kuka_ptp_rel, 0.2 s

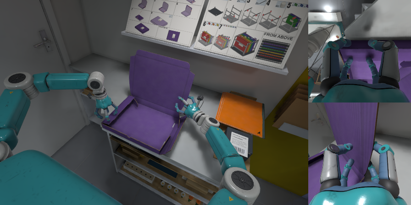R joints 83 44 -79 59 16 25 -141, 732 -99 122, 56 83 -7, 42 -35 -84, 46, tips 0 -30 123, 30 0 123, 0 30 123, -30 0 123. L joints 91 65 -73 101 103 -82 -80, 495 227 53, 0 -14 -99, 70 70 -10, 56, tips 0 35 123, 34 0 123, 0 -34 123, -34 0 123. Torso joints 271. Base. Camera 78 -230 678, 68 31 -67, 46 -89 6

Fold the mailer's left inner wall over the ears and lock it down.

R: PTP_REL {A1 -5.19, A2 1.77, A3 7.09, A4 3.98, A5 -4.05, A6 4.48, A7 -12.72}
R: GRIP(46.3)
L: GRIP(56.9)
